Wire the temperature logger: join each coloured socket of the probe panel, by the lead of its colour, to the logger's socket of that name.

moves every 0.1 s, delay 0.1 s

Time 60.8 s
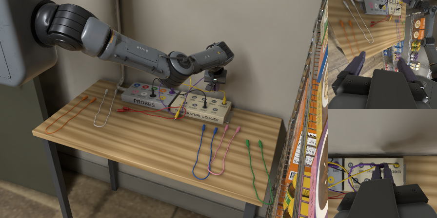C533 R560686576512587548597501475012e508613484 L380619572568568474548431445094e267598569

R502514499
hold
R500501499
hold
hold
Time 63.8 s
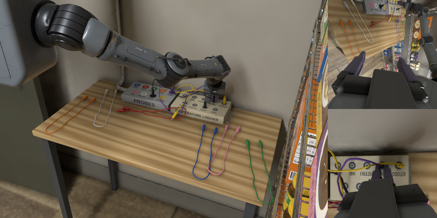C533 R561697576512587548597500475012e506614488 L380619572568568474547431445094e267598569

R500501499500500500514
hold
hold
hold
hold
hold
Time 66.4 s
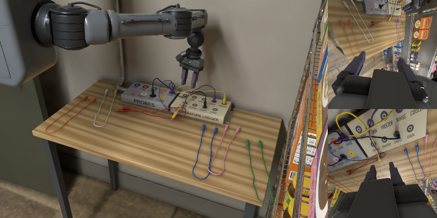C533 R525673562484598486579504439040e508580509 L380619572568568474547431445094e268598569

R480522495487507507500e460515549
R482526495490506506500e463519538
R485534493494504503503e479519517
R490535488496502501500e494515502
R493528489e502509495
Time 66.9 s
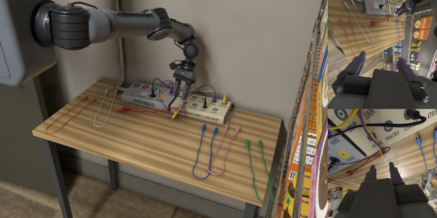C533 R516688558474593472573500432040e494589524 L380619572568568474548431445094e267598569

R496517495e504503495
hold
R500501500
hold
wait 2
R499505499500500501482
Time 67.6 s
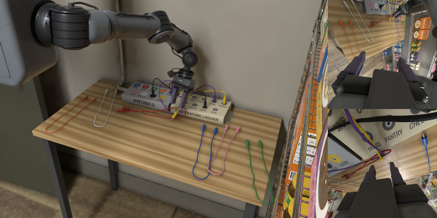C533 R515693557474593472573500432043e495590523 L380619572568568474547431445094e267598569

R497510498499500502500
R494516497498500502500
R493519496498500502500
R495517495
R497513496
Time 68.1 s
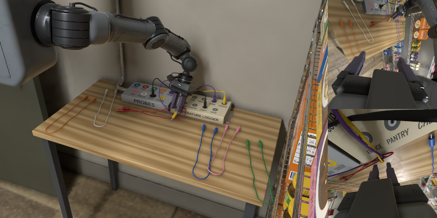C533 R513700555471591470573500432025e489598525 L380619572568568474548431445094e267598569

R498509497
R498506499
hold
hold
R500500500500500500475
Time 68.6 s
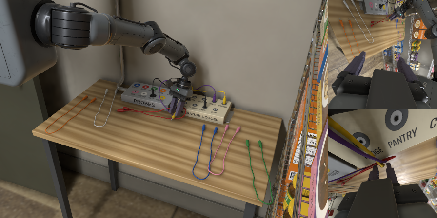C533 R512703554471591470573500431025e488600525 L380619572568568474547431445094e267598569

hold
hold
hold
hold
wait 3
R500488499
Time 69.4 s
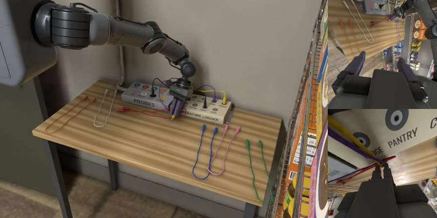C533 R512703554471591470573500431012e488600525 L380619572568568474547431445094e267598569

R500477497
R500473497504498498500
R498473497507496495500
R499472499509495494500
R497472500510495494500
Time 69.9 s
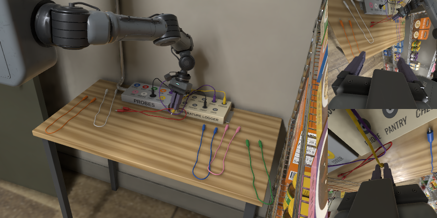C533 R512691553477594476575501434012e508585509 L380619572568568474547431445094e267598568

R495467501513494493500
R494460502517492491500
R491460508519491489500
R485467525522490487500
R481477541524488486500
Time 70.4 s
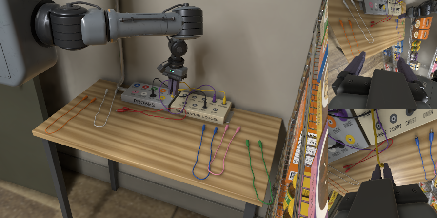C533 R509672556497600504584505446012e520574485 L380619572568568474547431445094e267598568

R480489549526487485500
R480504550525489486500
R482522545520491489500
R486536536514493492500
R493543520e492522516
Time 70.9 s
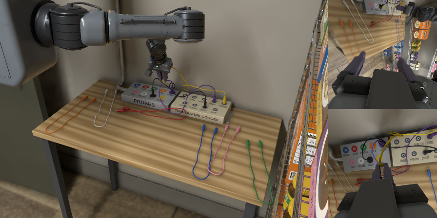C533 R499673581515588545594501466012e518581489 L380619572568568474548431445094e267598569

R498543506502499499500e492518514
R500535501
R500524499
R499511499
hold
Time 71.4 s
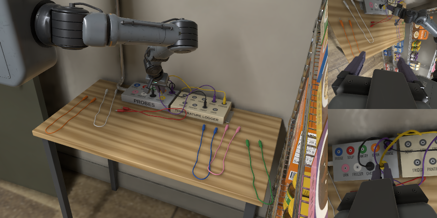C533 R497690584516586549595501467012e515588493 L380619572568568474548431445094e267598569

hold
R500502500
R501504501
R500505500
R500505499
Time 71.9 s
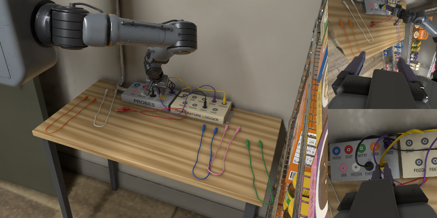C533 R497692585516586549595501468012e515589494 L380619572568568474547431445094e267598569

R500506499
R500505499499500500500
R500504498
hold
hold
R499507497
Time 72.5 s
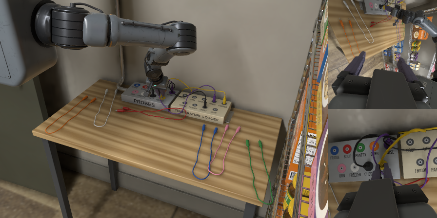C533 R497693585516586549595501468012e514590494 L380619572568568474547431445094e267598569

R499512496498500500500
R498514495497500501500
R498514493
R498515493496500501500
R497514492
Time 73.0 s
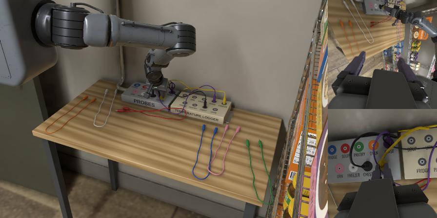C533 R497696585516586549594501467012e514592495 L380619573568568474547431445094e267598569

R497515491
R497514492
R498510493497499500500
R499506495498499500500
R499503497499499500500
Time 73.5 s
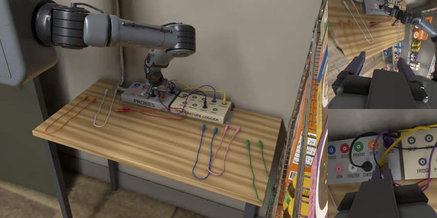C533 R497696585517586549594500467012e514592494 L380619573568568474547431445094e267598569

R500501498
R500500499500500500500
hold
hold
R500500499499500500514
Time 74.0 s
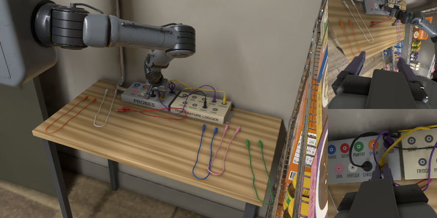C533 R497696585517586549595500468012e514592494 L380619572568568474547431445094e267598569

hold
hold
hold
hold
hold
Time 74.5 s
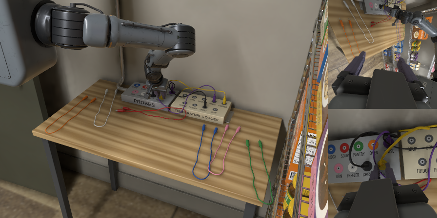C533 R498696584517586548595500468026e514592494 L380619572568568474547431445094e267598569

R499498499
R498490494e504491496
R496479488
R494467482
R493461478500499500500
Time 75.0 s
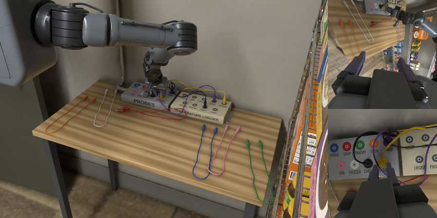C533 R496689580517586548595500468026e517587489 L380619572568568474547431445094e267598569

R493459477500490496500
R494462478500479492500e510478468
R494469483501469488500e508480468
R494476488501462485500
R490482493502459483500
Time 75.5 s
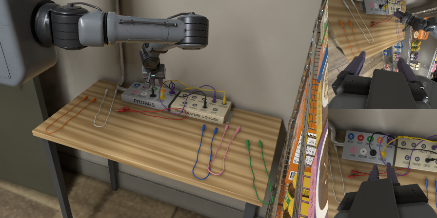C533 R492670569510583554599486503026e522576472 L380619572568568474547431445094e267598569

R485485496503458483500
R481489500505458482500
R479493504506458482504e501497495
R477497506507459482500e500498502
R476498509509459482509e500499506
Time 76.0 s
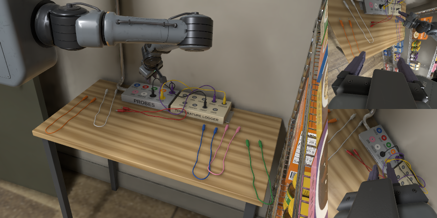C533 R483663569491578561558454567026e522575467 L380619572568568474547431445094e267598569

R475500509510459483500e499501510
R475500510511460483511e499501513
R474500510513460483500e499499515
R472501509514460483504
R472503508515460484500
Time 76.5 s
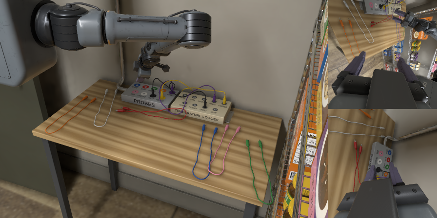C533 R469663574467572561482432571043e522575474 L380619572568568474547431445094e267597569

R472507507517461485505
R474511505518461485500e495503525
R476515504519461486504e494506525
R481518502521462487500e493514522
R485522499522462489505e493518517
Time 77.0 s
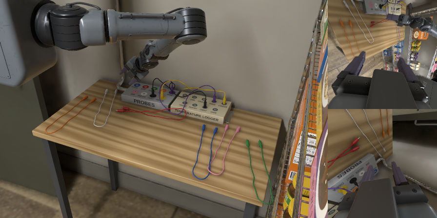C533 R455669577444565551429431510052e519579487 L380619572568568474548431445094e267598569

R489524497523462490500e491514522
R492524496524463491504e489514525
R494525495525463492500e488518522
R494526493526464494503e486520523
R495526492527464496500e484519524
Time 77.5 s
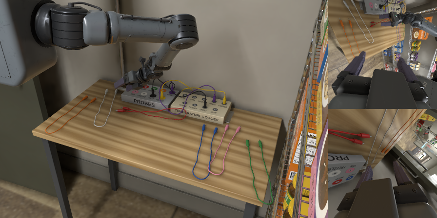C533 R449682575424558531440457433064e512588499 L380619572568568474548431445094e267598569

R497526492527465498500e481519525
R497524493524469499500
R497521494520475500500
R499519495513484501500
R500517496506492500500
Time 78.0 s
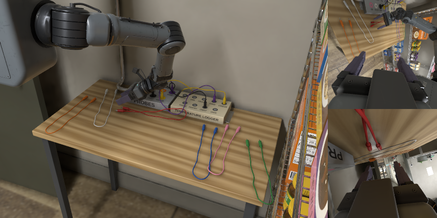C533 R448695571414550508489497401064e502598511 L380619572568568474548431445094e268598569

R500510498502497500500
hold
hold
R500500500
R500500500500500499460
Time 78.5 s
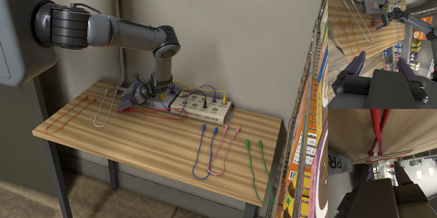C533 R448699570413550506493500400064e500600512 L380619572568568474547431445094e267598569

R500500500500500500460
R500500500500500500460
hold
hold
R500500500500500500467
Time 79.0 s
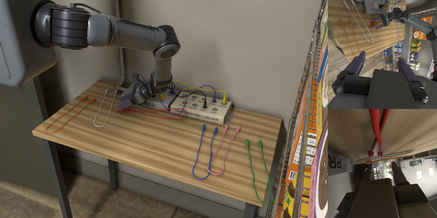C533 R448699570414550506493500400039e500599512 L380619572568568474547431445094e267598569

hold
hold
hold
hold
R500501500500501500500
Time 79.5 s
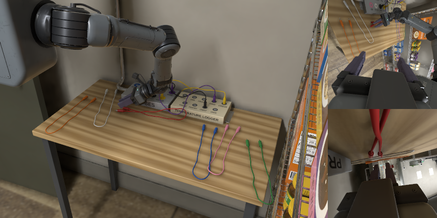C533 R448699570414550506493500400020e500599512 L380619572568568474547431445094e267598569

R499507499500503500500
R498513499500505500500
R498516499500504500500
R499515500
R500511500
